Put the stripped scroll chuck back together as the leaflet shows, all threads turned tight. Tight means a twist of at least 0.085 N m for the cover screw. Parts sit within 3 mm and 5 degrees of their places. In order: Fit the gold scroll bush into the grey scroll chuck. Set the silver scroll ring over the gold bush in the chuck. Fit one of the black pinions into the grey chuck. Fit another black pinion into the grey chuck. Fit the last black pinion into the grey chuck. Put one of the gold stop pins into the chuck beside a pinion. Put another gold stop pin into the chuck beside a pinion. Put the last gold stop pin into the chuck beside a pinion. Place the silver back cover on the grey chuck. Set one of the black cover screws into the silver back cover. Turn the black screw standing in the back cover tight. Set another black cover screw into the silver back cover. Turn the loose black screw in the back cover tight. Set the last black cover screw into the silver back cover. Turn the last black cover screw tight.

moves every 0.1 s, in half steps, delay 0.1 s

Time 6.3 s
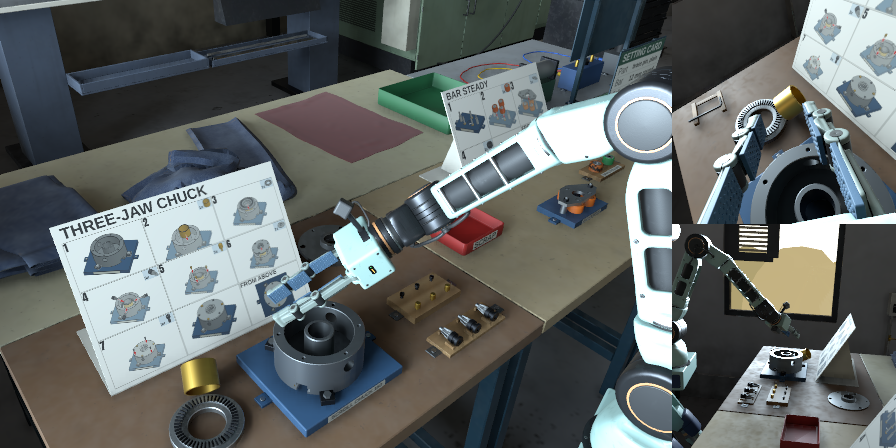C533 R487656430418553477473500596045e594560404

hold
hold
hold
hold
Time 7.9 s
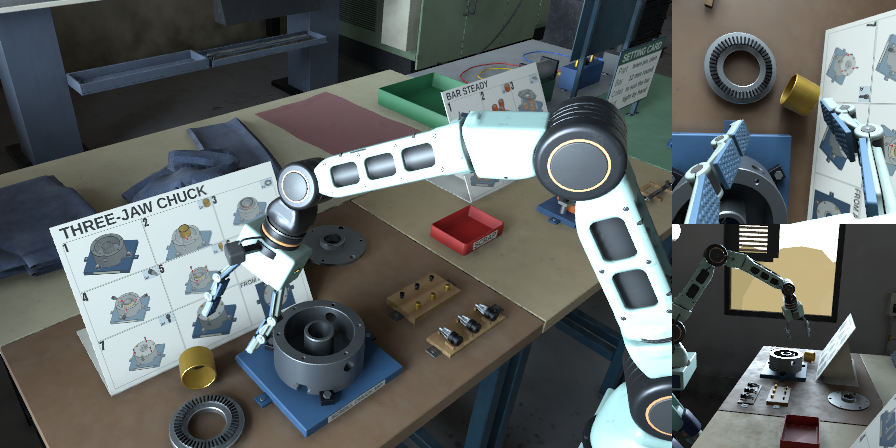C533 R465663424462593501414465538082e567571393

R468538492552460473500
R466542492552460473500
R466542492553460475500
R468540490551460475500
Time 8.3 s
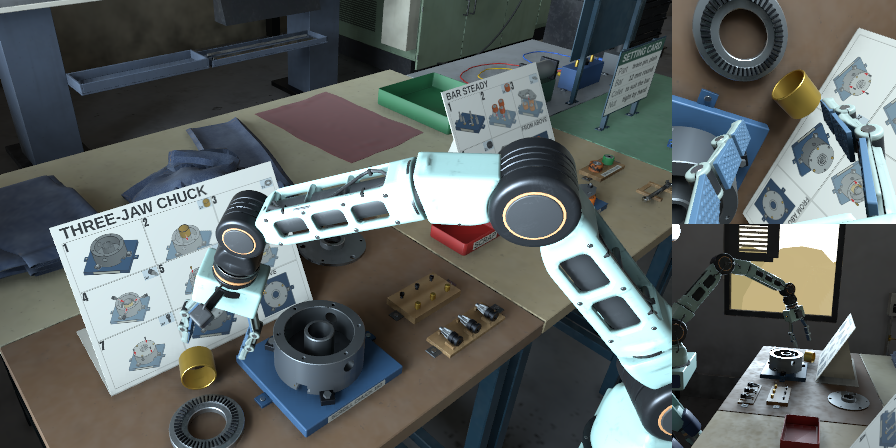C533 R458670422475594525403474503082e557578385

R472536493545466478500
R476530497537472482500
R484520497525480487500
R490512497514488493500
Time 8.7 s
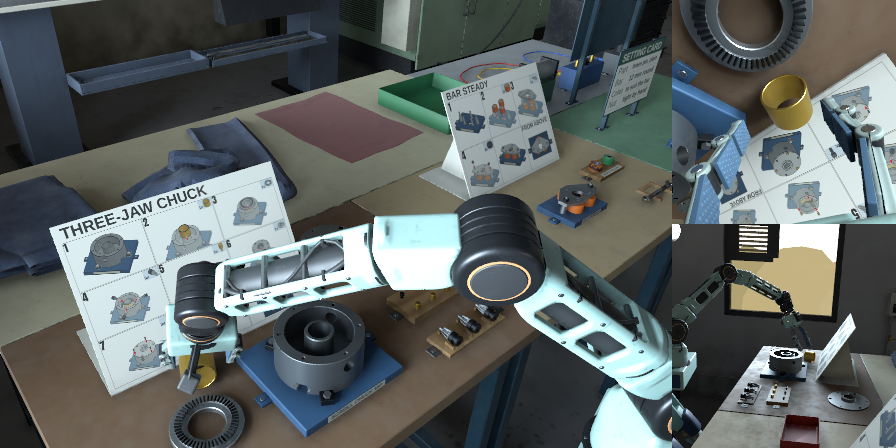C533 R451678420481584551405497470082e546590373

hold
hold
hold
R500518502
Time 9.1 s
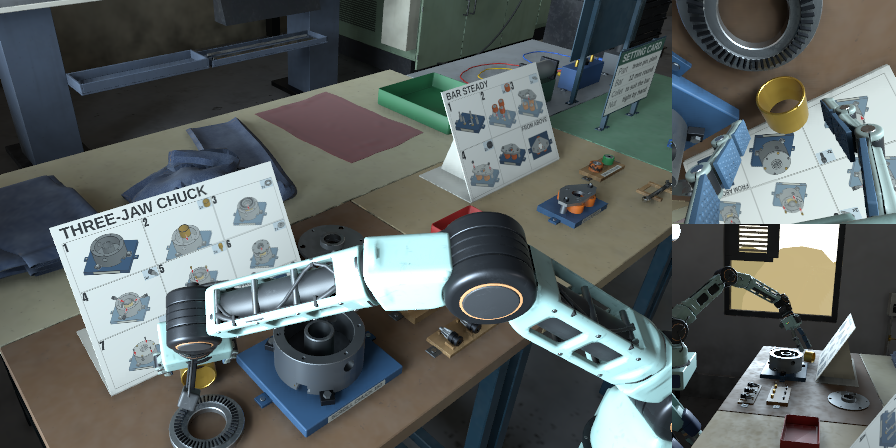C533 R450679420481582554406500467082e546591372

R498536504500502500500
R498544506
R500538504
R502534502
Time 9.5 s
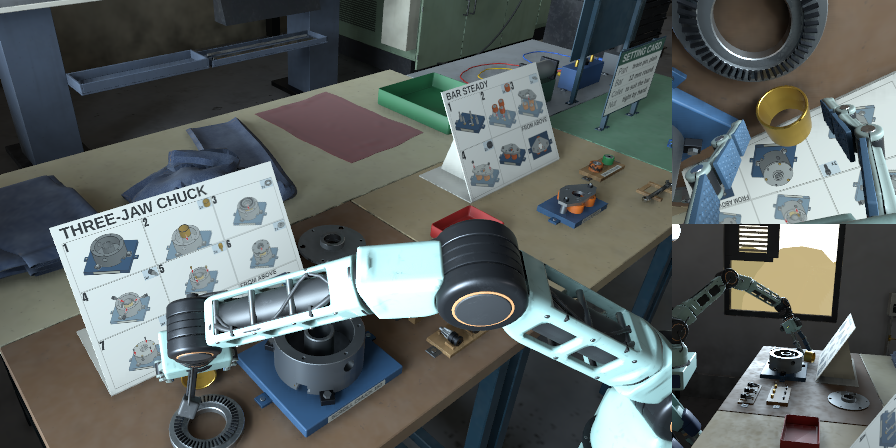C533 R450686421482582554405500468082e543595372

R500530498
R500518498
hold
hold
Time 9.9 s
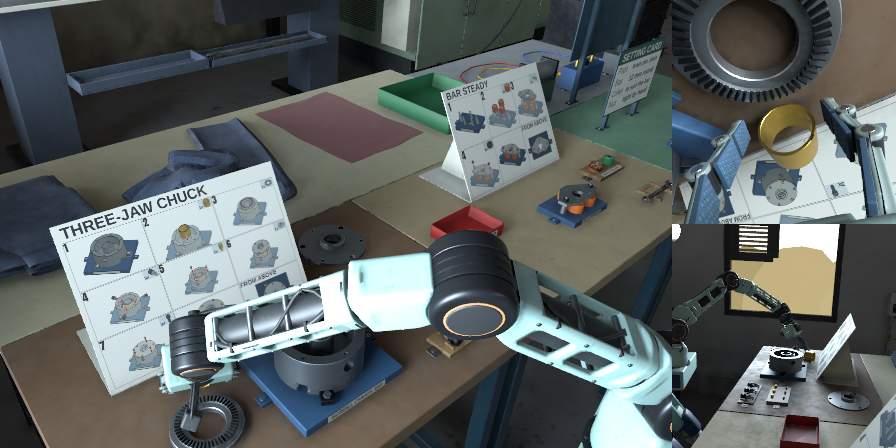C533 R450691421482582554405500467082e542597371

R500500500500500500463
hold
hold
hold
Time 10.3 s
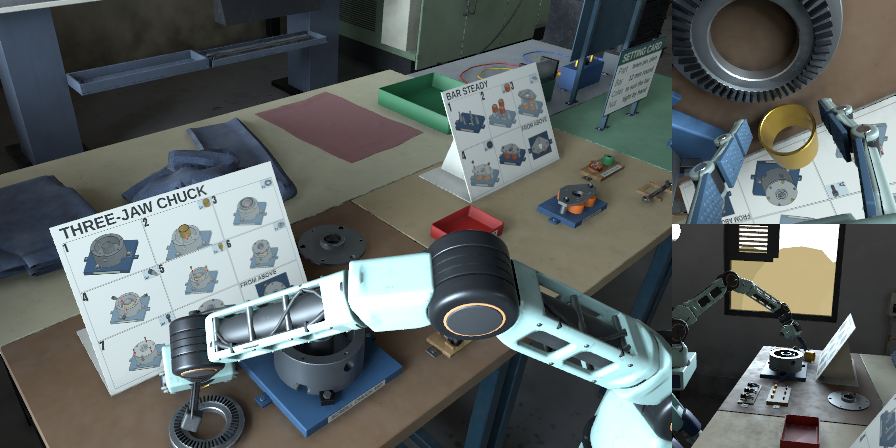C533 R450691421481582554405500467065e542597371

hold
hold
hold
hold
R500480500
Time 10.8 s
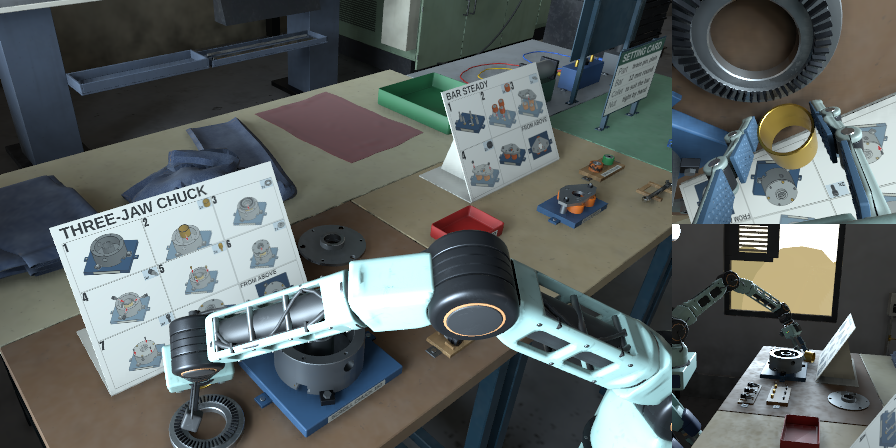C533 R450691421481582554405500467059e542597371

R500462500
R506450502494506504500
R516450505484512507500
R526444509471518511500
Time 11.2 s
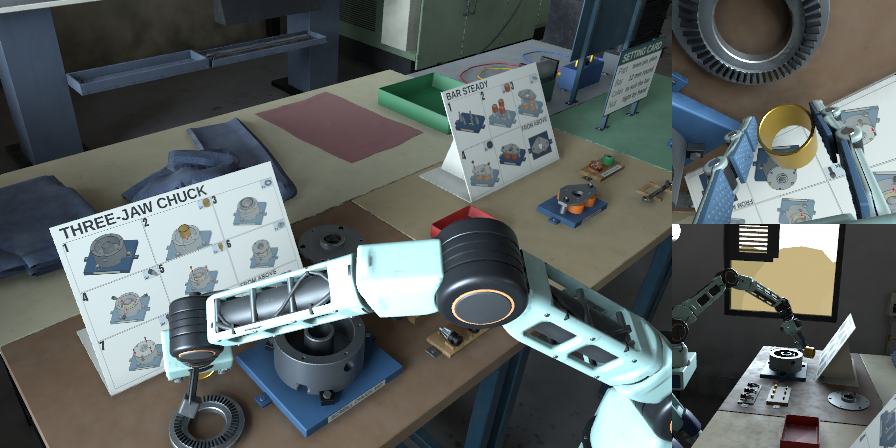C533 R451684421482584552405497470059e544593372

R536440510459526514500
R541436512453530516500
R543434512451532515500
R543436512449532515500
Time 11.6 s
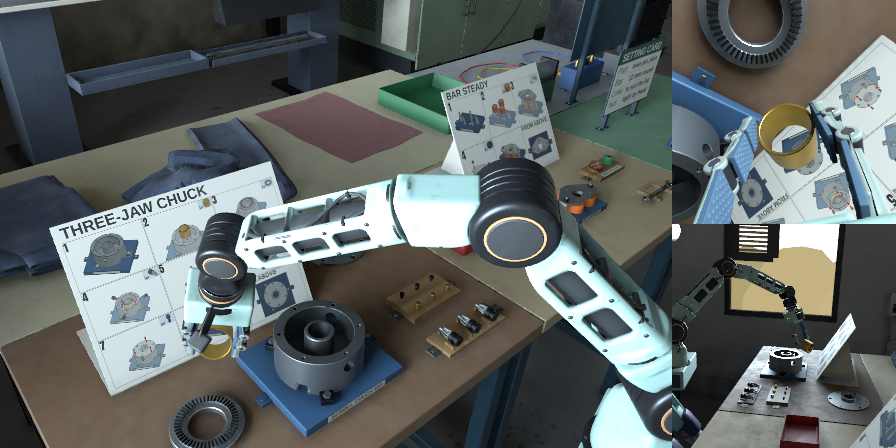C533 R459671424480594528402481492059e553581383

R543440512449532517500
R543448512451532517500
R545452512451532515500
R555458517449532515500
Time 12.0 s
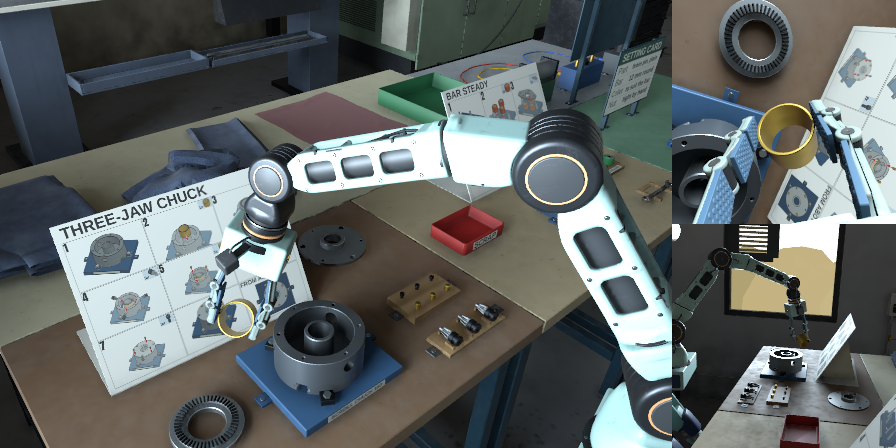C533 R468659426471596498407472524059e567571395

R565466521449532517500
R571478524449532517500
R571492524449532515500
R569506524449532515500
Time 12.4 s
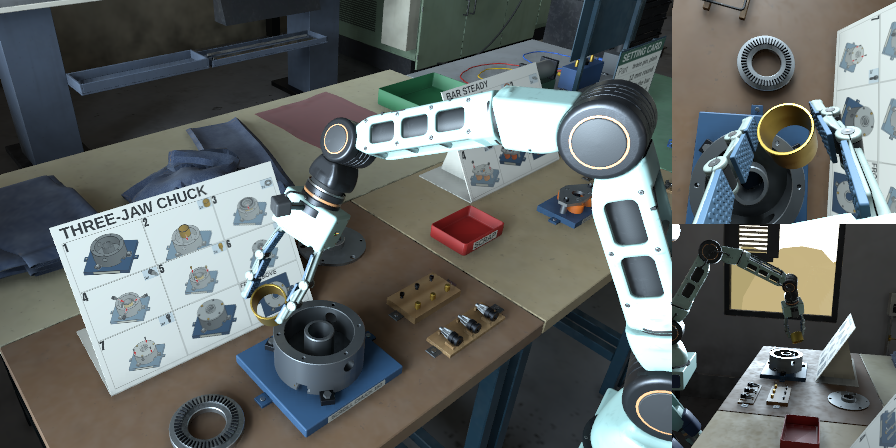C533 R484653431453583470422478559059e584564405

R569512526451530515500
R565518523453528514500
R555520519459526512500
R539518514470520508500
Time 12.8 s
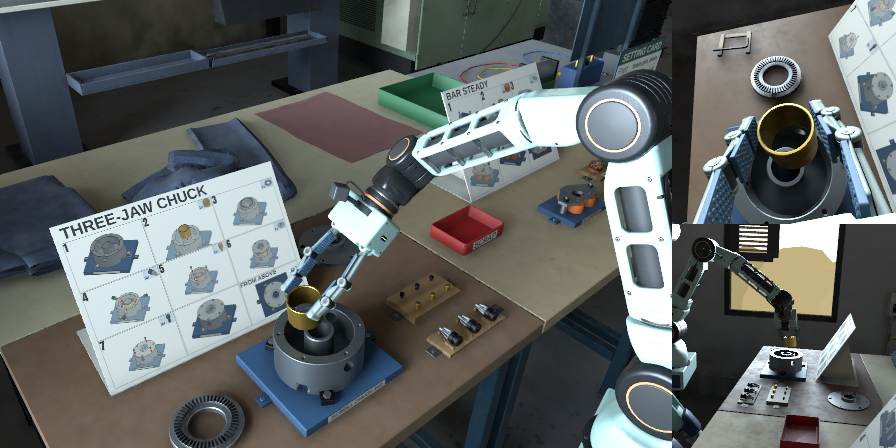C533 R498657436436563456439494579059e591564412

R526514509480512507500
R514508505490506503500
hold
hold
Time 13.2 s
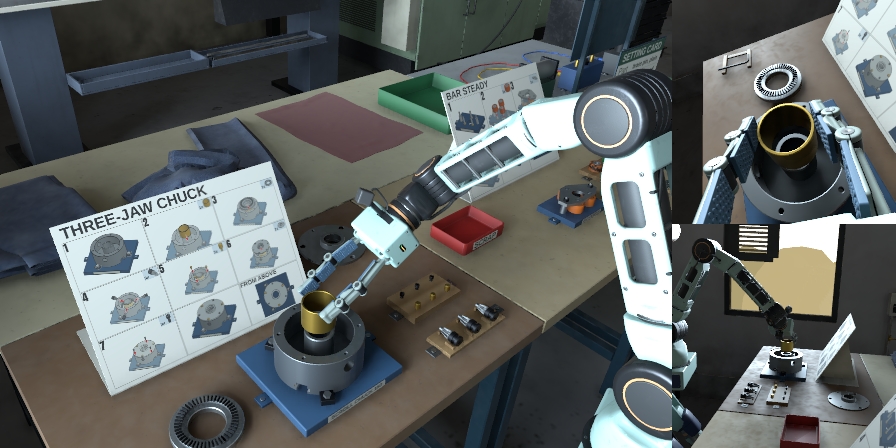C533 R501659437432557454444500583059e591565414

hold
R502514500498500500500
R502526500
R502530500
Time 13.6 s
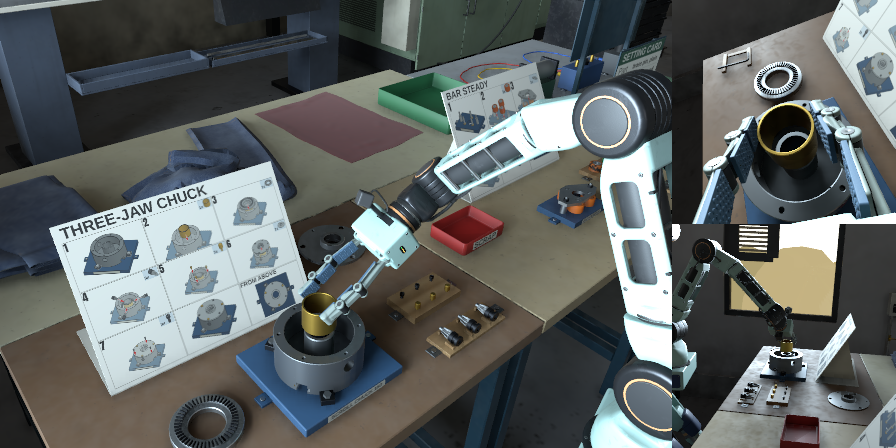C533 R501662437432557454444500583059e590566416

R502524500
R502526500
R500532500
R500536500
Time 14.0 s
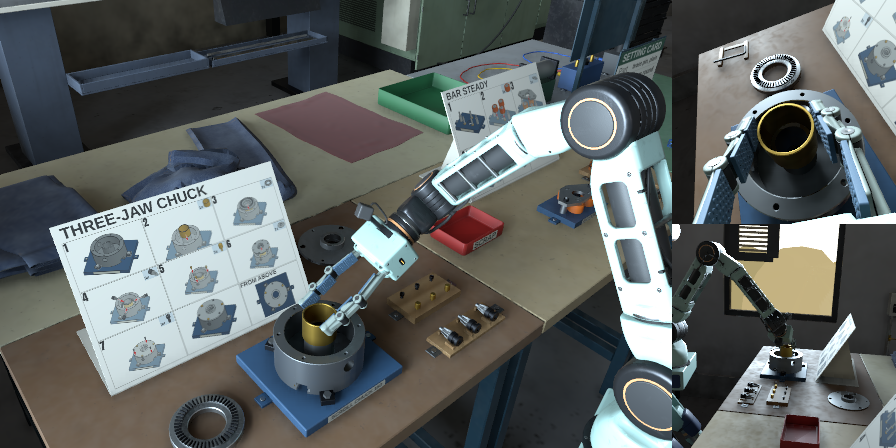C533 R501668437432557454444500583059e588568419

R500536500
R500534500
R500530500
R502518500
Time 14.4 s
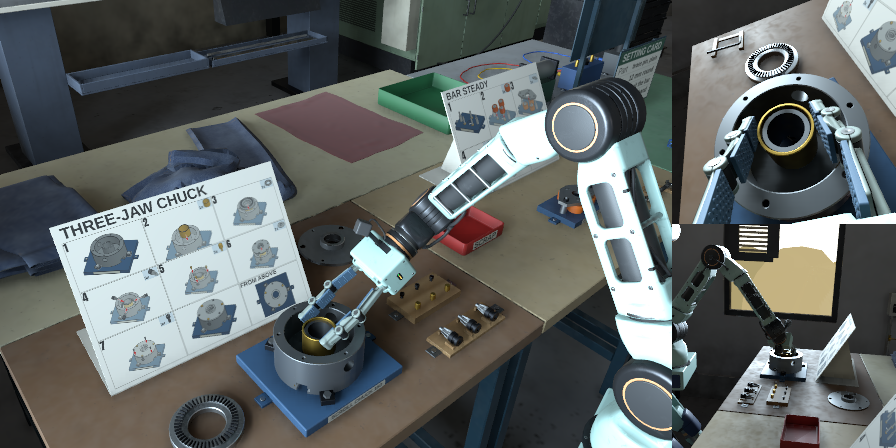C533 R501675437432557454444501583059e586570422

hold
hold
R500504500500500500510
R500504500500500500507
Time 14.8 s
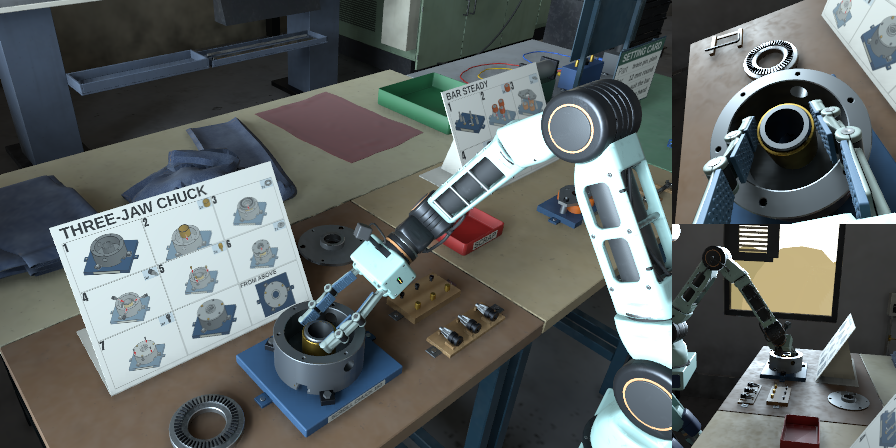C533 R501676437432557454444500583061e585571423

hold
hold
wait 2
R500476500
R496458498500500498509
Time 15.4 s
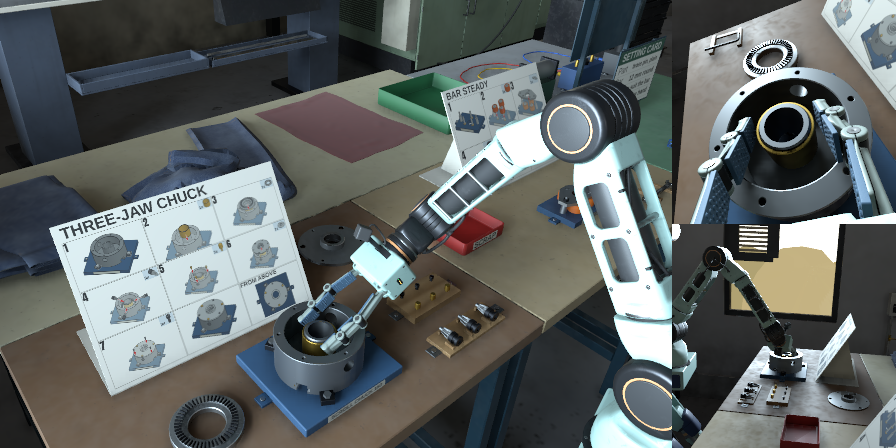C533 R501677437432557454444500583066e585571423

R481462483500502498500
R460482466502506498531
R441494451502510496500
R429500440502514494534
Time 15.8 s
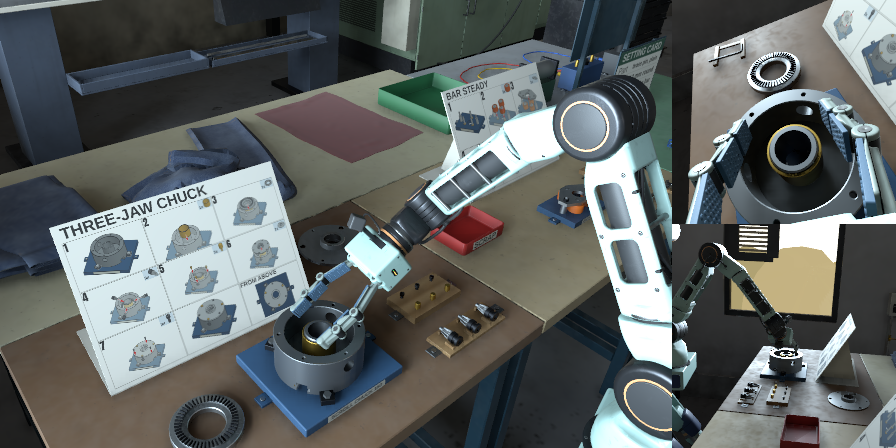C533 R495670432431558457447501585091e586567416

R421510436504516492500
R417520432504518492500
R416532429504518492500
R417544432504518492500
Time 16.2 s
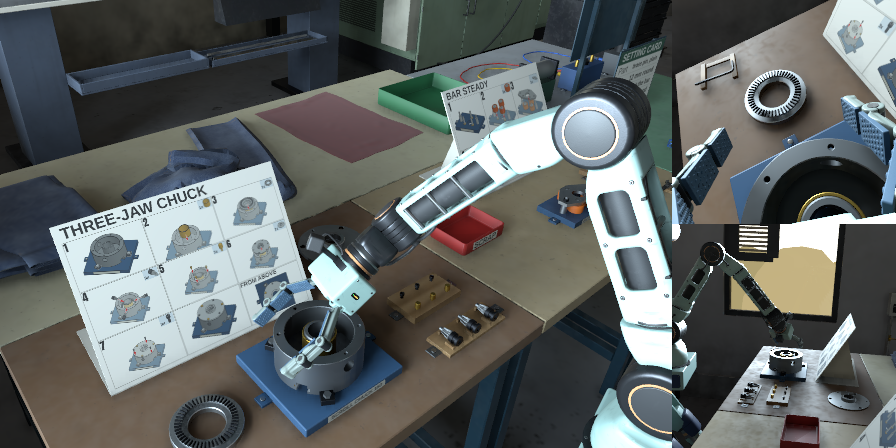C533 R478672418430563466457501590118e580567409

R425550440504518494500
R437550447504516496500
R454540460502512496500e459520484
R471526476502508496500
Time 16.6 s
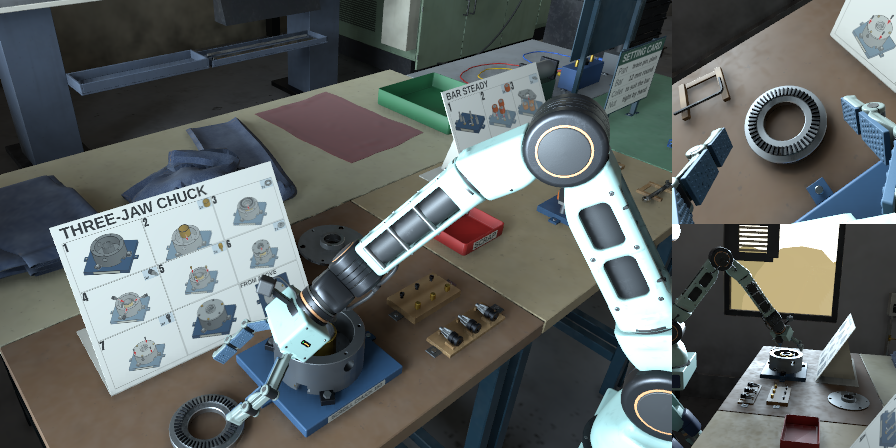C533 R464682407429566475467501594118e571571407

R484510491
hold
R500500500
hold
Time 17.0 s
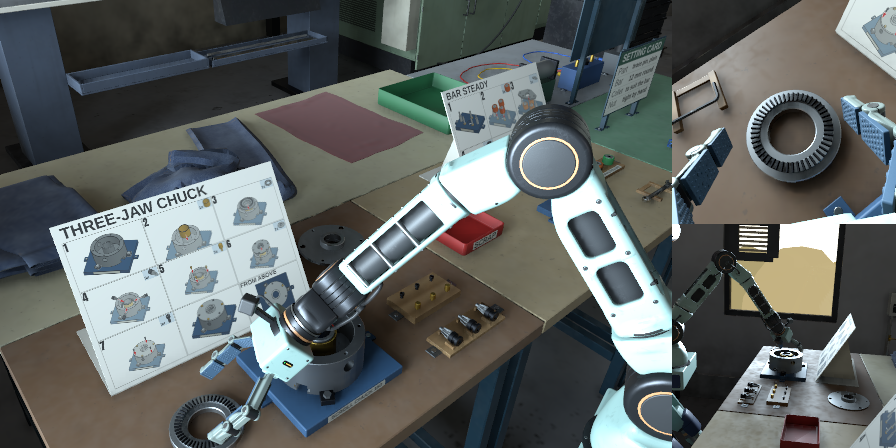C533 R460685403430568478471500596118e567573405

R498502500
R490516499
R480530497
R482534497
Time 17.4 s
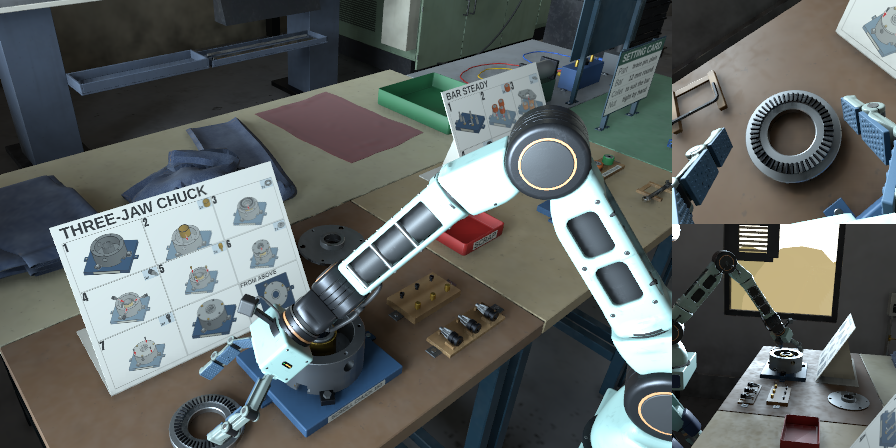C533 R459686403430568478470500596118e566574406

R492530498
R498516500
hold
hold
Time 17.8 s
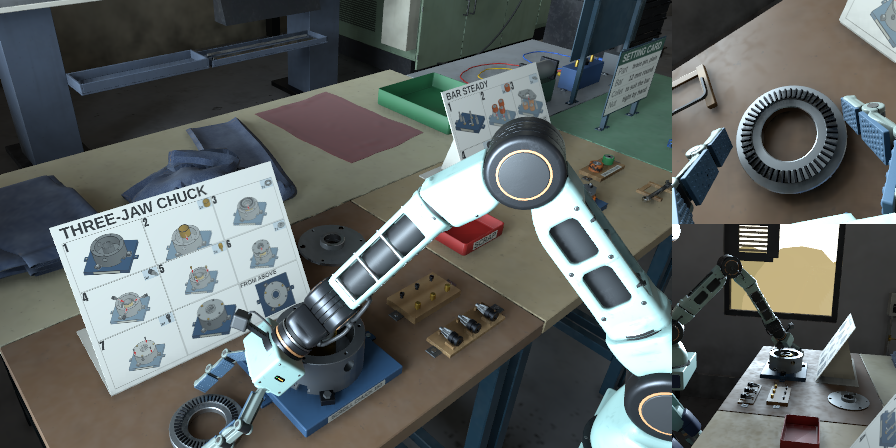C533 R457692403430568478470500596118e562578407

R500500500500500500468
hold
hold
hold
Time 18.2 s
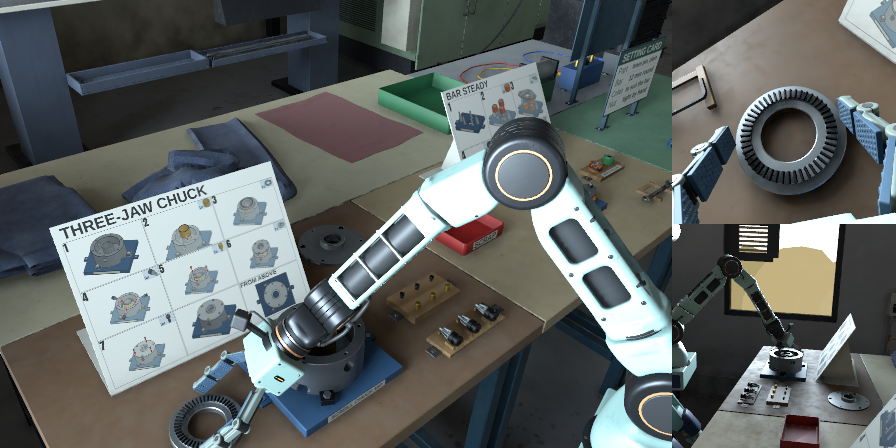C533 R457692403430568478470500596101e562578407

hold
hold
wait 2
R504478502
R508452506500498500500
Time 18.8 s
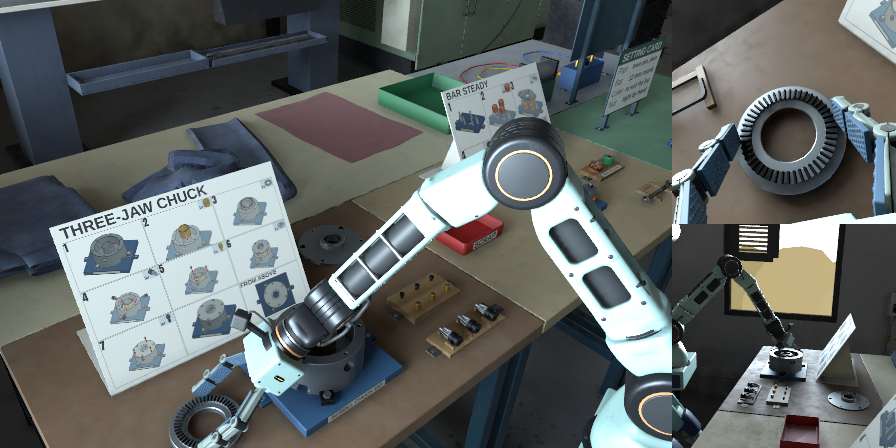C533 R457692403430568478470500596101e562578407

R511412511500496504500
R523388517500494504500
R540384530500492502500
R556398545500492502500
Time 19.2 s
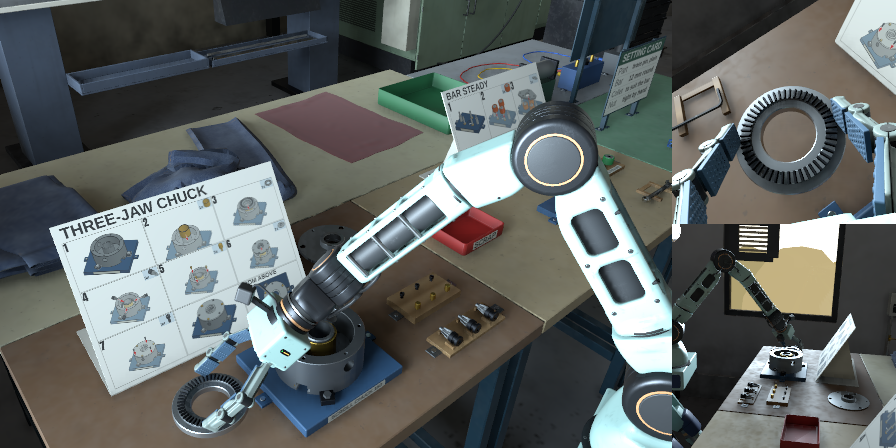C533 R461675406431568476467500594101e575568403

R575428562500494502500
R590458571500494502500
R596480577500494502500
R598490577500494502500
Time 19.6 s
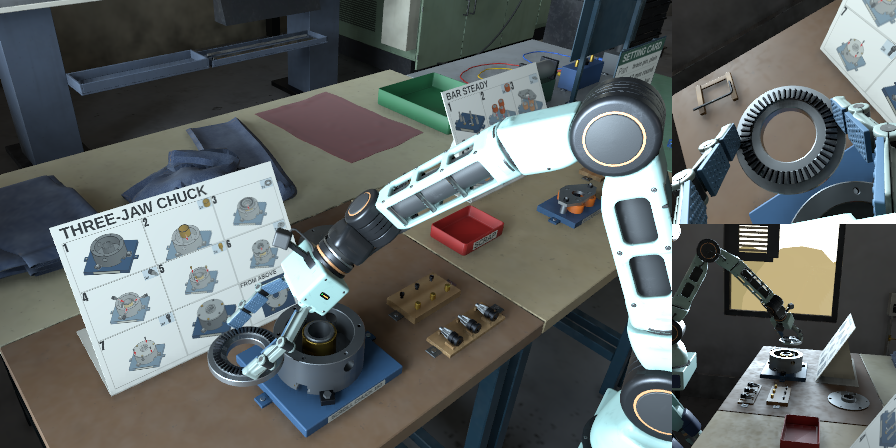C533 R475663417432568473463500593101e585563403

R596500575500494500500
R587504567500494500500
R565508554500496500500
R544508536500498502500
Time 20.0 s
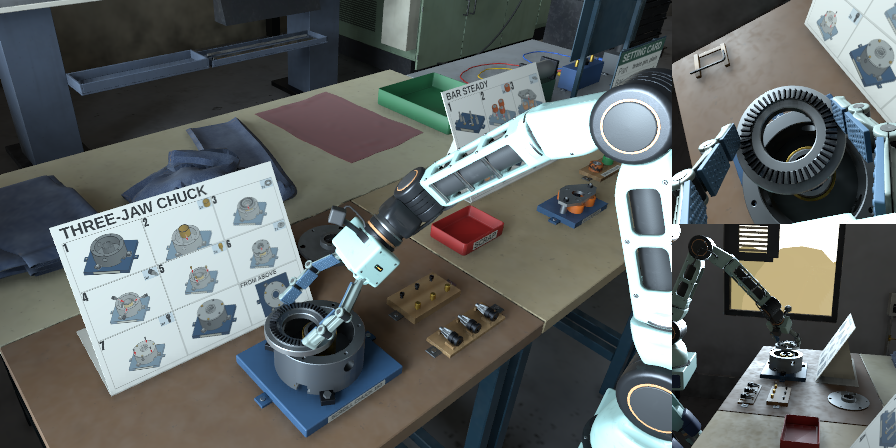C533 R497664434433568469458500591101e592562407

R521504515
R508498506
R502494502
hold
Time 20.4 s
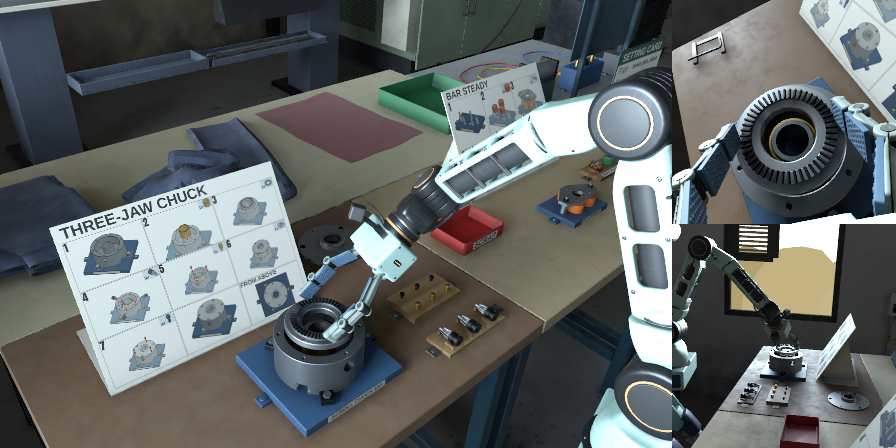C533 R501666437433567468457500590101e593562408

hold
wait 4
R502502500502500498500
R502510500502500494500
R502512500
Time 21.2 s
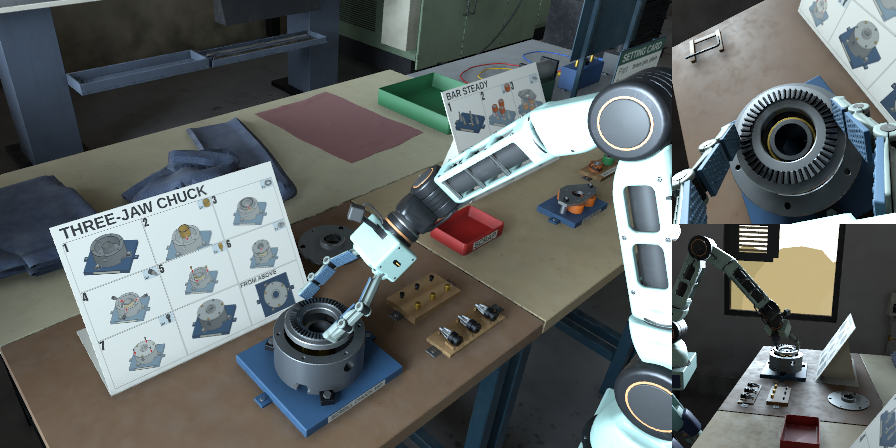C533 R501666437434569469457500591101e592562408

R502508500
R502506500
R502506500
R502506500
